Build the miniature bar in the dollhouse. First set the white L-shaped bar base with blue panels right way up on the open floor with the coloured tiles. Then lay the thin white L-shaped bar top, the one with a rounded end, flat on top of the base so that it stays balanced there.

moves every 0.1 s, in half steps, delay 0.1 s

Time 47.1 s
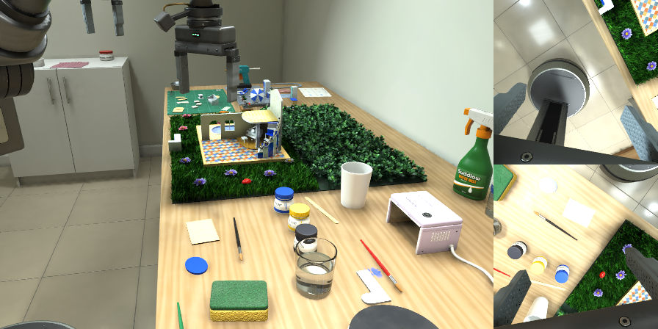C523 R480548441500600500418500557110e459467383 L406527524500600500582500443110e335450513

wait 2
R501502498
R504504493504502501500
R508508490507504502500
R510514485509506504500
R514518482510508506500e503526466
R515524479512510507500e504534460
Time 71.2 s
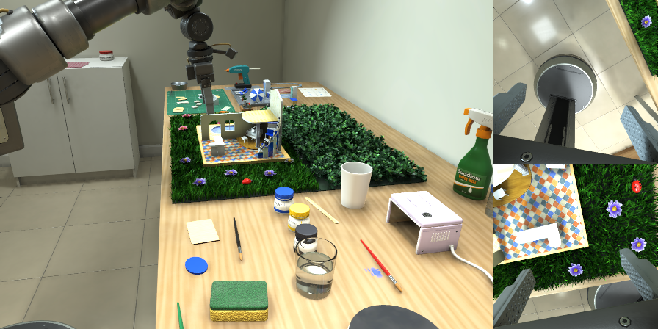C523 R472576523510599502520500402099e467491462 L388527521500600500582500443110e319444517

done
